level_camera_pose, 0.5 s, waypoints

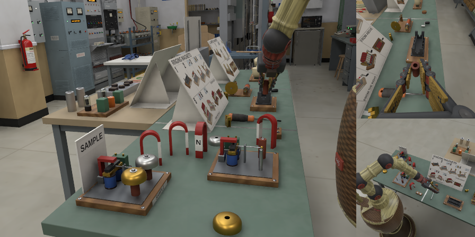R 332 256 1197, 11 65 75, 99 1 -15, 19. Base. Camera 400, -1 31 95, 100 5 0
R583564549511565575599501485019 B500500500

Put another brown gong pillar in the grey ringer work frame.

R569559501500565576600500500000
